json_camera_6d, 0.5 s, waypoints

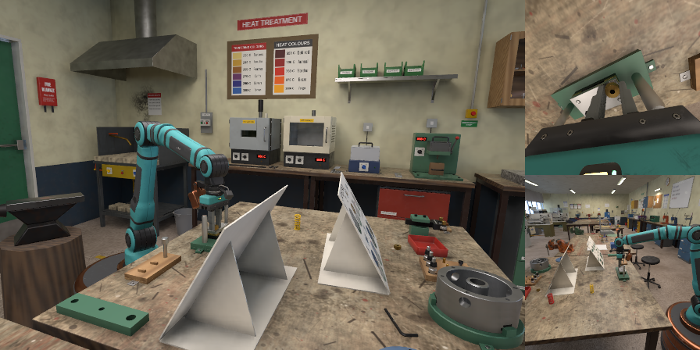R -175 188 1106, -1 99 16, -55 13 -82, 24. Base. Camera 445, 2 -99 -17
{"arm": {"position": [-0.175, 0.188, 1.106], "rotation": [0.835, 0.103, -0.541, -0.550, 0.130, -0.825], "gripper": 0.024}, "base": [0.000, 0.000, 0.000]}

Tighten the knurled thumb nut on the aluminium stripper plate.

{"arm": {"position": [-0.177, 0.187, 1.106], "rotation": [0.830, 0.105, -0.547, -0.557, 0.130, -0.820], "gripper": 0.039}, "base": [0.000, 0.000, 0.000]}
